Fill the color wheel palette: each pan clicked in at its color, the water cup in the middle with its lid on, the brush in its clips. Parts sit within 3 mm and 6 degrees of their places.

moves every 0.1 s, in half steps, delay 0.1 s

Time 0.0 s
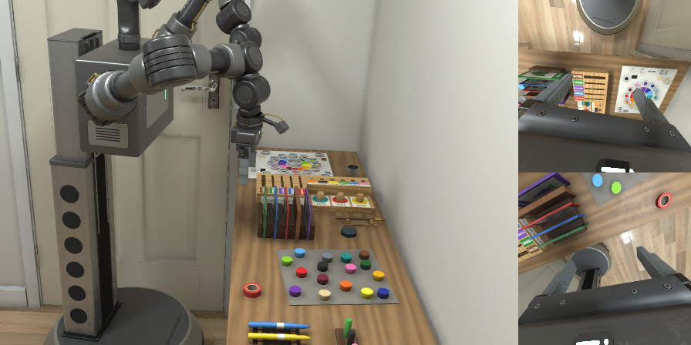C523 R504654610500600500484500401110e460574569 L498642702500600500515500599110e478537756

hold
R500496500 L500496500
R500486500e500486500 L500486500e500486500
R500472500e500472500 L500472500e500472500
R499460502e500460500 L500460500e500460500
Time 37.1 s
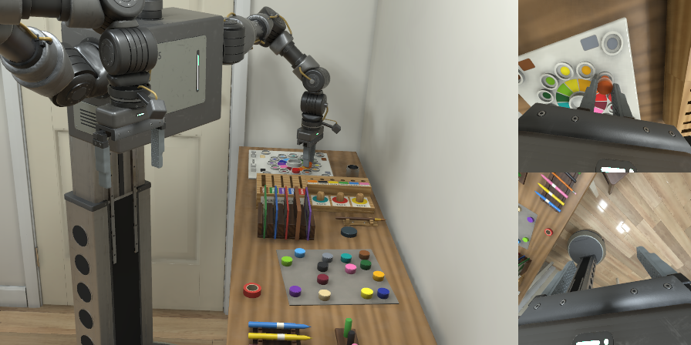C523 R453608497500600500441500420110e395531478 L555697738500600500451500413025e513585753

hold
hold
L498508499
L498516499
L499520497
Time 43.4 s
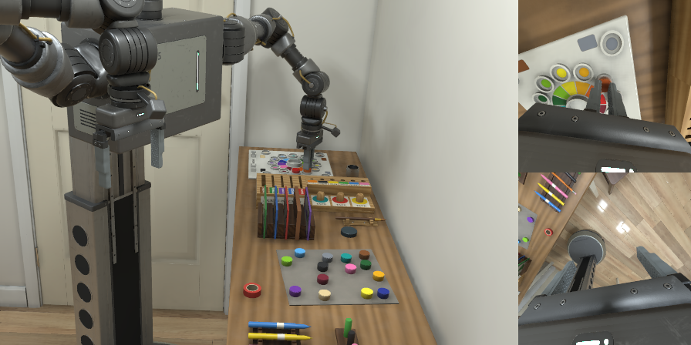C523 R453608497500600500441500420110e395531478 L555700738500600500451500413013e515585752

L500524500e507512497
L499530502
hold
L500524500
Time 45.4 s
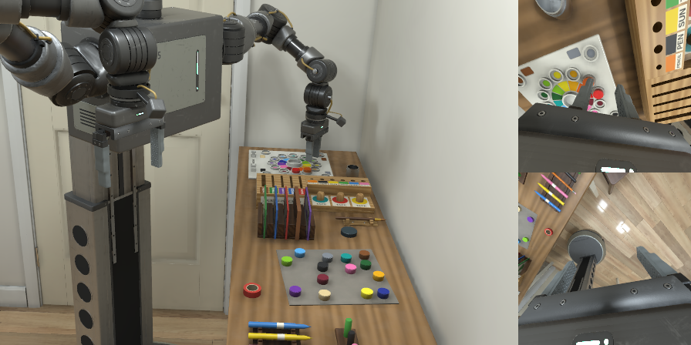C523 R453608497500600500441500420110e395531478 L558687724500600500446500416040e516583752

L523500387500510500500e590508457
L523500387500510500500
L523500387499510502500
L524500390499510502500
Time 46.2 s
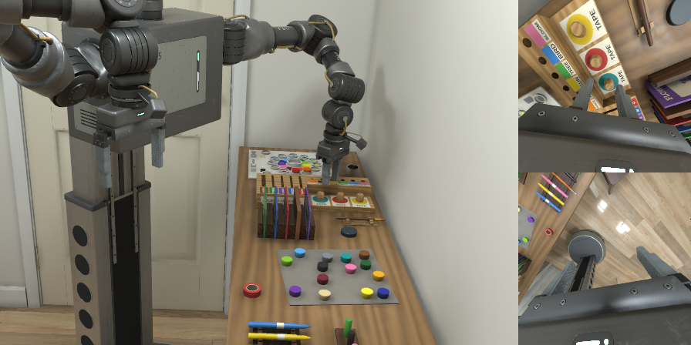C523 R453608497500600500441500420110e395531478 L567687677500600500435500424040e554585727

L525498388498510499500e570500395
L523500387498512499500
L525500388500512500500
L523498387500510500500
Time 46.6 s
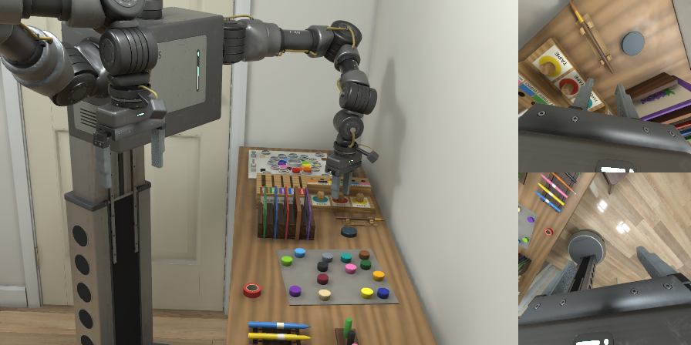C523 R453608497500600500441500420110e395531477 L572687653500600500429500429040e569585705

L523498387500510500500
L522500389500510500500
L524500390498510499500e523502392
L525500388498510499500e516498390
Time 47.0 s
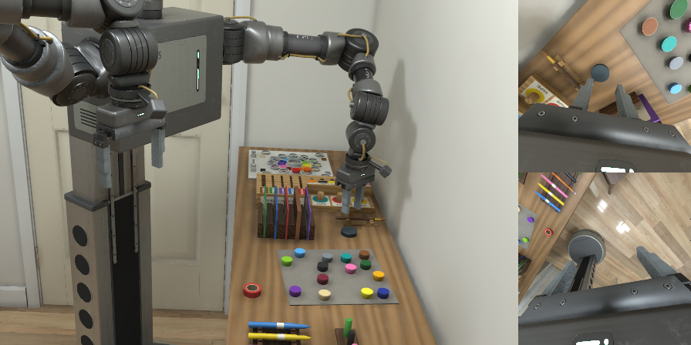C523 R453608497500600500441500420110e395531478 L577687630500600501424500435040e577587682

L525498388500510500500
L525498388500510500500
L525498388498510499500
L522502389498510499500
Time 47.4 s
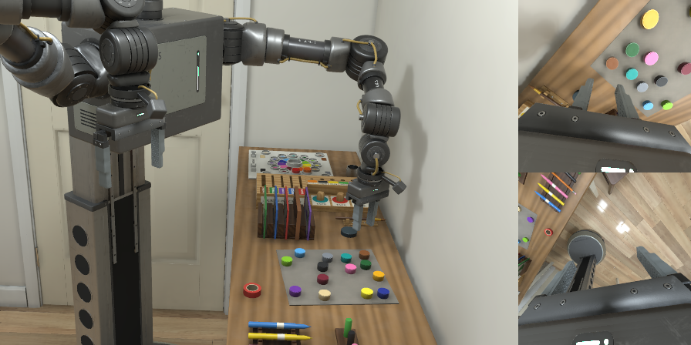C523 R453608497500600500441500420110e395531478 L582687606500600501419500441040e579587658

L523504392500510500500
L523510399500510500500
L518526422498508499500
L511542452
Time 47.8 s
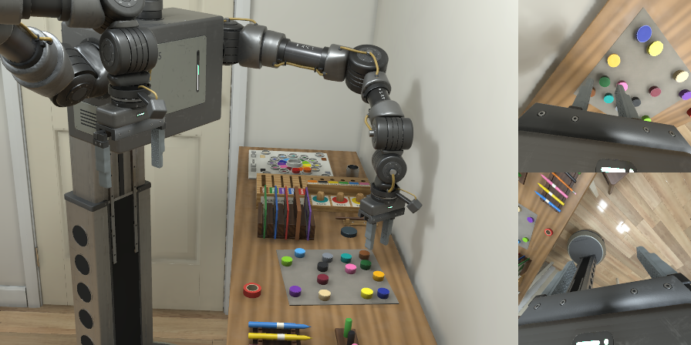C523 R453608497500600500441500420110e395531478 L586688583499600500415500447040e575589635

L504540482
L502530497
L502516501
L499510502
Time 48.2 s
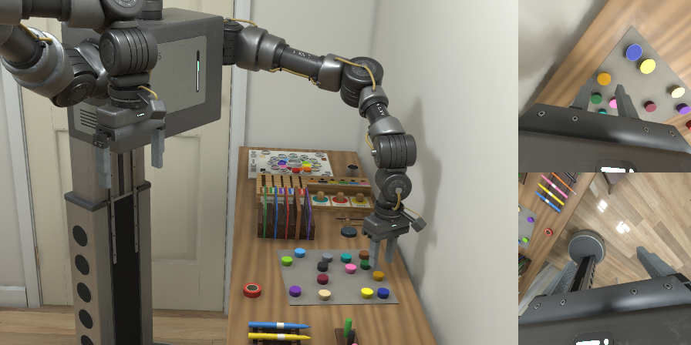C523 R453608497500600500441500420110e395531478 L588695577500600500414500448040e572595627

hold
hold
hold
hold
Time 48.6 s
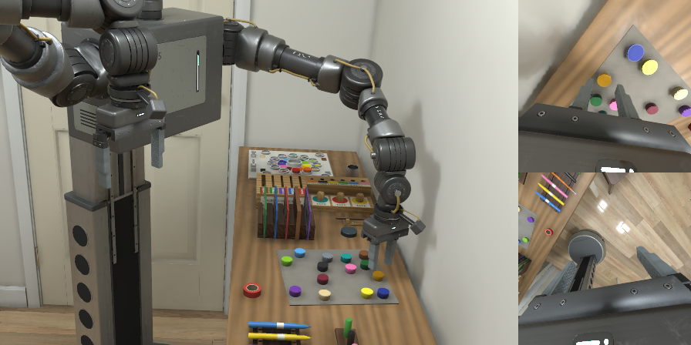C523 R453608497500600500441500420110e395531478 L587696577500600500414500448040e572596627

hold
L500512500
L500524500
L499530502
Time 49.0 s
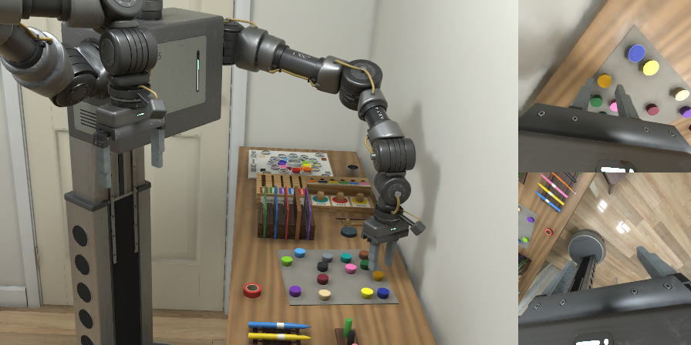C523 R453608497500600500441500420110e395531478 L588698577500600500414500448040e571596627

L500528500500502500500
L500522500
L500512500
hold
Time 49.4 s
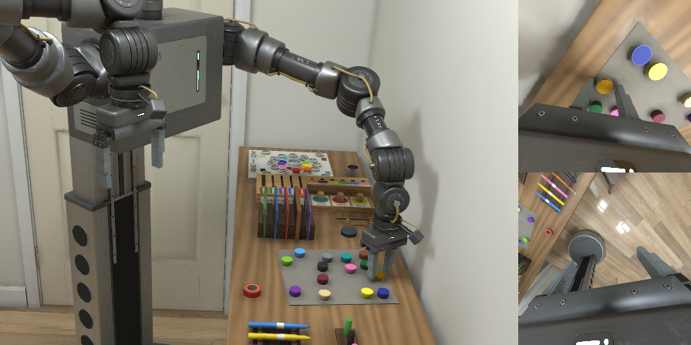C523 R453608497500600500441500420110e395531478 L588703577500600500414500449040e570600626

hold
L500500500500500500460
hold
hold
hold
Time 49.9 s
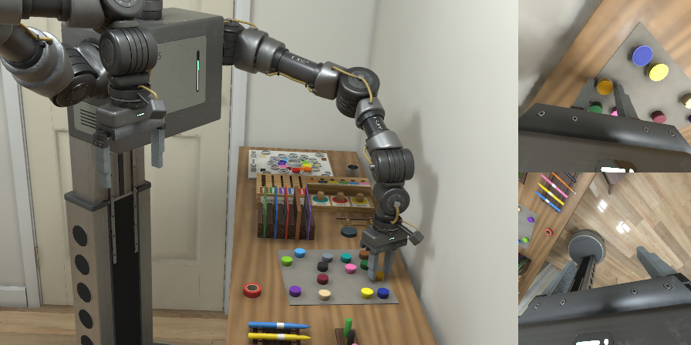C523 R453608497500600500441500420110e395531478 L588703577500600500414500449030e570600625

hold
hold
L500486500
L499468502
L499440509500496500500
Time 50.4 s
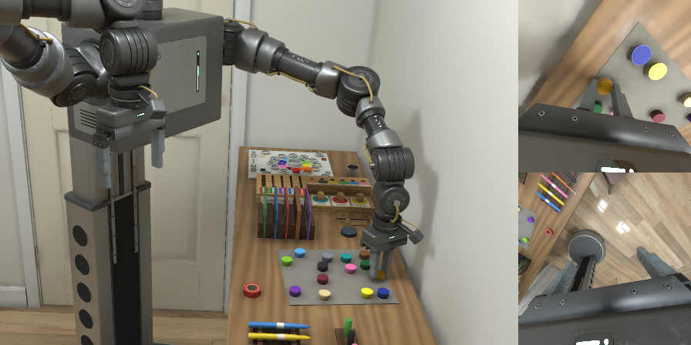C523 R453608497500600500441500420110e395531478 L588702577500600500414500449026e570600626

L497422524500490500500
L491430556500486500500
L486450588502482501500e529458598
L483472607502480501500e524470609
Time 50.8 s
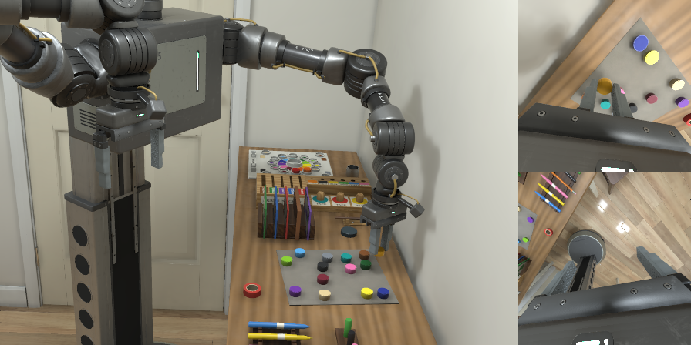C523 R453608496500600500441500420110e395531478 L586688585501600500418500443026e575591635

L483486614501480503500
L480494615501480503500
L481494611500480500500
L482498612500482500500
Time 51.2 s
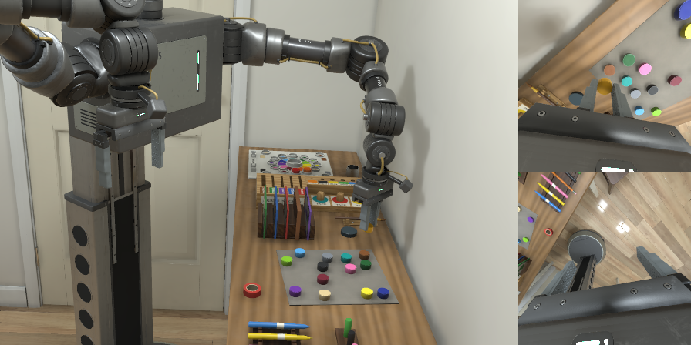C523 R453608497500600500441500420110e395531478 L583685608500600500427500431026e579587659

L481500613500482500500
L481500613502480501500
L482500612502480501500
L481500613500482500500
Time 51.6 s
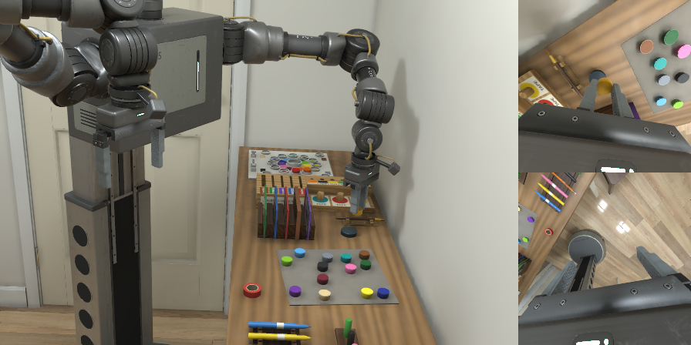C523 R453608497500600500441500420110e395531478 L580684632500600500438500422026e577586682

L481500613500482500500
L481500613500480500500
L481500613502480501500
L481500613502480501500
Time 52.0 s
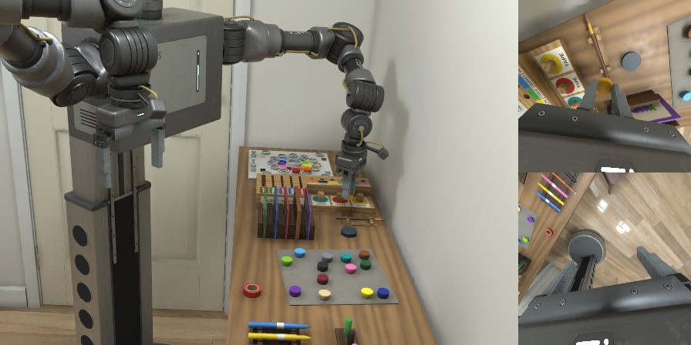C523 R453608497500600500441500420110e395531478 L576684656500600500449500414026e569586706

L481500613500482500500
L480500612500482500500
L481500613500480500500
L482500612500480500500
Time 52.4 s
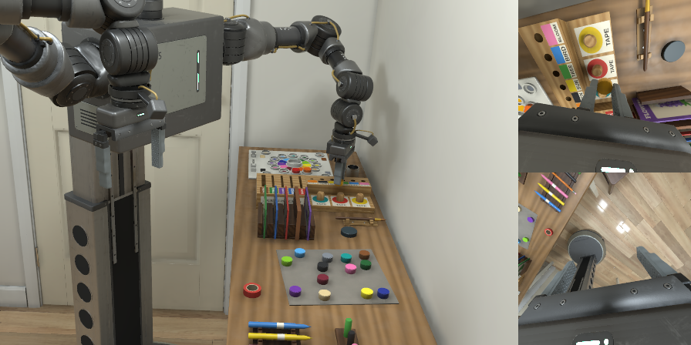C523 R453608497500600500441500420110e395531478 L572684679500600500462500408026e555585726

L482500612500480500500
L482500612502482501500e414496559
L482500612502482501500
L481500611500480500500
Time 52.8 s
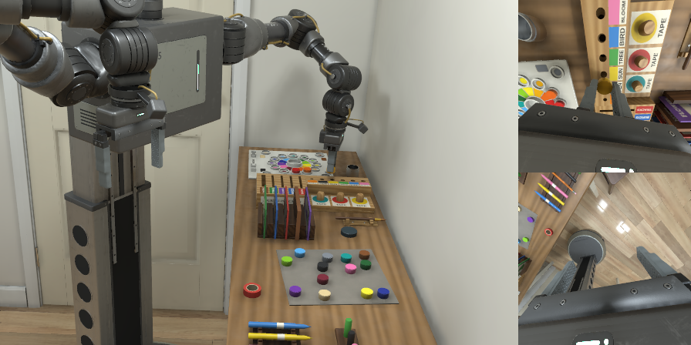C523 R453608497500600500441500420110e395531478 L569684703500600500475500403026e538583741

L481500613501480498500
L482500612501480498500e429496531
L482502612502480501500e440498524
L482508609500482500500e451502519
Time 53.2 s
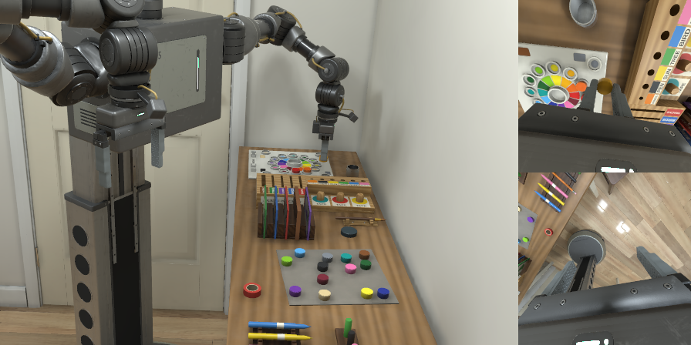C523 R453608497500600500441500420110e395531478 L565685730500600500491500400026e519583751

L483518603500482500500
L489538571501486498500
L494552536503492499500
L499546513
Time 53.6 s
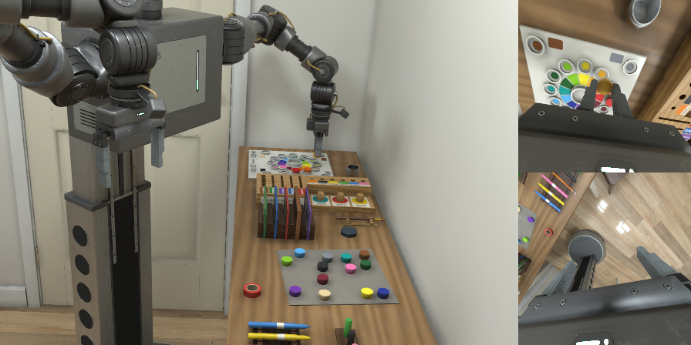C523 R453608497500600500441500420110e395531478 L563690745500600500501500400026e514583753

L502530501500498500500
L499516497
L498508499
hold
